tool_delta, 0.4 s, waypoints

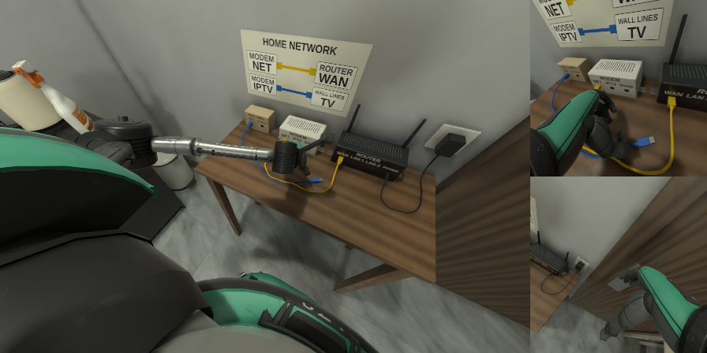R 535 3 107, 0 100 0, 48 0 88, 96, tips 15 -12 123, 21 106 124, 4 106 125, -13 107 122, -28 104 102. L 113 458 391, 44 89 8, 16 1 -99, 24, tips 17 -20 106, 16 -74 108, 6 -43 74, -10 -40 66, -22 -39 60. Base. Head 29 48. Camera 521, -4 80 60, 100 4 0

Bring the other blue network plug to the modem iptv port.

R500500500 L514548547493501513499t500500500i501500500m500500500r500500500l500500500 B500500500
